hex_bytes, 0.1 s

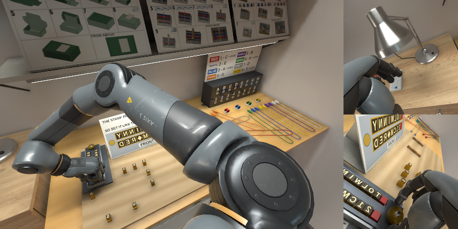R -297 556 333, 0 100 0, 91 0 42, 21, tips 17 21 124, 26 72 125, 6 44 75, -13 40 66. L -534 191 79, 0 100 0, 78 0 -63, 96, tips 17 13 122, 29 -106 123, 6 -107 125, -18 -107 121. Base. Head -51 38. Camera 1493, 0 61 79, 100 0 0

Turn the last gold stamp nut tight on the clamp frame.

800800800800800800CFF7FF81F8008037ED801800800800800800800800800800800800800000800800800800800800800800800800800800800800800800800
